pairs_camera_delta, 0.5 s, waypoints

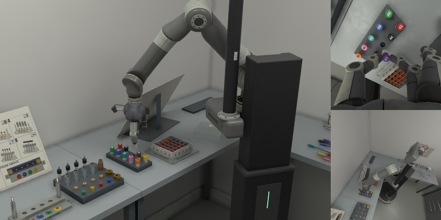R -135 123 2022, -1 90 43, 9 -42 90, 15, tips 0 -20 175, 30 99 175, 0 18 178, -30 97 175. Camera 976, 1 -93 -37

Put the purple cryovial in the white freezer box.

position x=+97 y=-27 z=+42 rotation rx=+0.2 ry=+16.9 rz=+6.0 grip=-15 thumb thumb_x=+0 thumb_y=+6 thumb_z=-2 index index_x=+0 index_y=-4 index_z=+2 middle middle_x=+0 middle_y=-11 middle_z=-4 ring ring_x=+0 ring_y=-3 ring_z=+1
